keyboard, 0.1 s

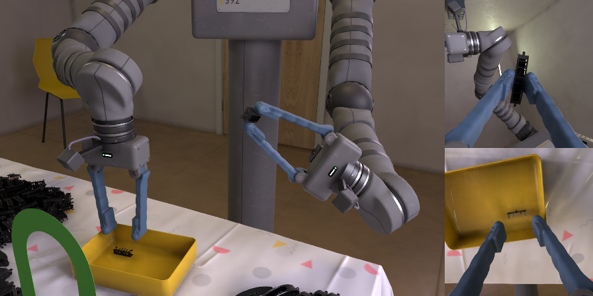R -169 382 631, 0 100 0, -94 0 33, 42. L 52 188 626, -84 -54 9, 55 -84 6, 14. Camera 436, 0 35 94, 100 0 0

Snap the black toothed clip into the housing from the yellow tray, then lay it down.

R> f7 L> x14
